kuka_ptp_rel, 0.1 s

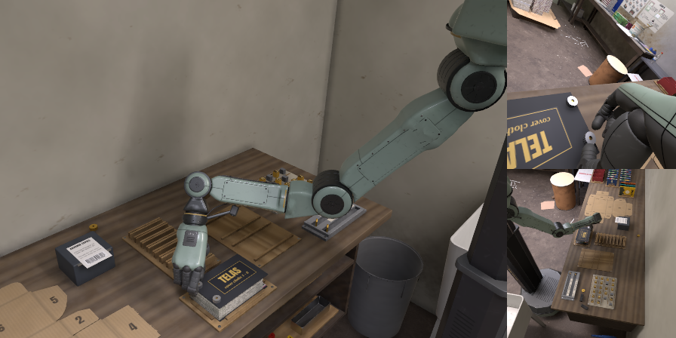R joints -48 33 61 37 -93 -88, 381 512 53, 1 0 -100, -74 68 0, 15, tips 23 33 128, 23 80 131, 8 53 89, -13 48 80. Torso joints 756. Base. Camera -426 928 899, 71 -51 -48, -57 -82 3

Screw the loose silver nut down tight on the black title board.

PTP_REL {A1 -0.50, A2 2.95, A3 -5.41, A4 -0.84, A5 -1.63, A6 -6.45}
GRIP(14.8)
